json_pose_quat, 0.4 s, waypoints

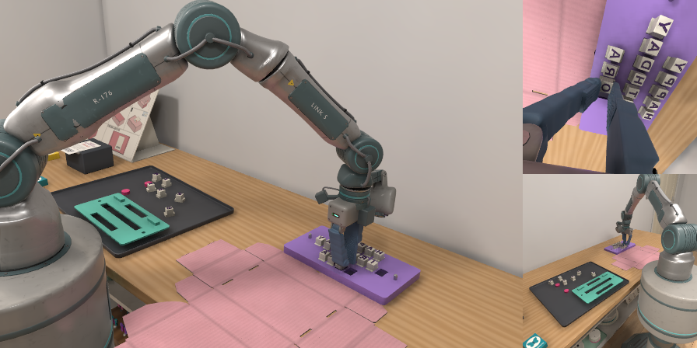R 625 -266 804, -1 0 -100, 99 15 -1, 16. Base. Camera -66 -869 1371, 55 74 -38, 81 -59 2
{"arm": {"position": [0.625, -0.266, 0.804], "rotation": [0.002, -0.653, -0.758, 0.005], "gripper": 0.016}, "base": [0.000, 0.000, 0.000]}

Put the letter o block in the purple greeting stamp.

{"arm": {"position": [0.625, -0.266, 0.796], "gripper": 0.000}}
